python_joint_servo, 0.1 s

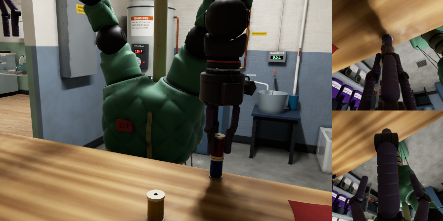R joints -10 16 13 85 -21 72 18, 530 -172 1173, 0 0 -100, 0 -100 0, 102. L joints 17 16 20 101 -30 42 5, 471 336 969, 0 0 -100, 0 -100 0, 26. Torso joints 266. Camera 1004 427 1166, -91 -35 -23, -36 93 2
right.servo_j([-0.182, 0.272, 0.223, 1.483, -0.364, 1.249, 0.312])
right.gripper.move(0.102)
left.servo_j([0.291, 0.272, 0.345, 1.755, -0.515, 0.733, 0.091])
left.gripper.move(0.026)
torso.move(0.266)

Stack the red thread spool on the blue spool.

left.servo_j([0.292, 0.276, 0.346, 1.753, -0.516, 0.731, 0.091])
left.gripper.move(0.058)
